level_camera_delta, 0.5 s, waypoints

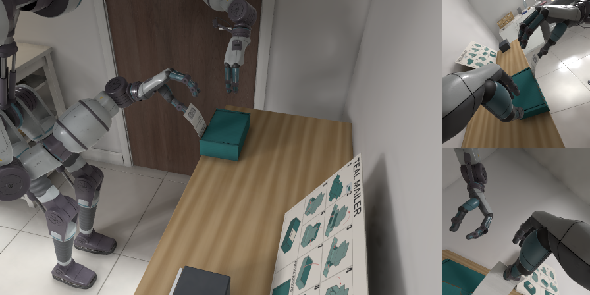R -90 591 1062, 88 41 -24, 39 -91 -11, 65, tips 21 -2 153, 29 82 155, 6 83 155. L 49 617 1193, 1 100 0, 11 0 99, 31, tips 21 -31 154, 30 -83 155, 6 -82 155. Base. Camera 1593, 1 60 80, 100 -2 0

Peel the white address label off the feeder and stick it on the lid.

R545505514500500500455t501535499i500481494m501488497 L510513482500499500487t500492499i500505499m500502500
